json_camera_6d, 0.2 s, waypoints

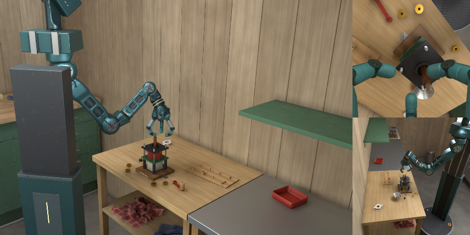R -78 89 1852, -2 95 32, -86 -18 48, 50, tips 0 -33 138, 29 17 138, -29 17 138. Base. Camera 1766, 2 -95 -33
{"arm": {"position": [-0.078, 0.089, 1.852], "rotation": [-0.518, 0.263, -0.814, -0.855, -0.185, 0.484], "gripper": 0.050, "thumb": [0.000, -0.033, 0.138], "index": [0.029, 0.017, 0.138], "middle": [-0.029, 0.017, 0.138]}, "base": [0.000, 0.000, 0.000]}

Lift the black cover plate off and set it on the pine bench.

{"arm": {"position": [-0.095, 0.080, 1.870], "rotation": [-0.434, 0.282, -0.856, -0.901, -0.167, 0.401], "gripper": 0.051, "thumb": [0.000, -0.033, 0.138], "index": [0.029, 0.017, 0.137], "middle": [-0.030, 0.017, 0.138]}, "base": [0.000, 0.000, 0.001]}
